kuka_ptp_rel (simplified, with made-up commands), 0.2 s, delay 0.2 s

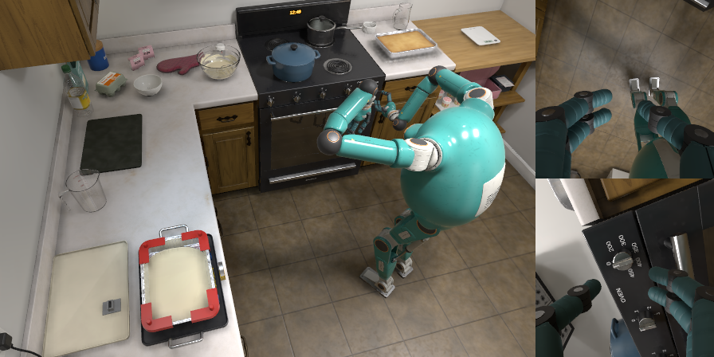R joints 81 50 -124 99 -11 -102 -15, 560 -361 852, 89 -46 1, 14 25 -96, 50, tips 0 -34 146, 12 33 147, -12 33 147. L joints 91 71 -51 130 -73 101 -14, 339 179 1056, 3 0 -100, -11 -99 0, 27, tips 0 22 146, 12 -21 146, -12 -21 147. Torso joints 467. Base. Camera -340 1324 2187, 49 -45 -75, -67 -74 0

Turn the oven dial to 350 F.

R: PTP_REL {A1 0.04, A2 -0.18, A3 1.00, A4 -6.24, A5 0.18, A6 6.21, A7 0.30}
R: GRIP(47.9)
L: GRIP(26.4)
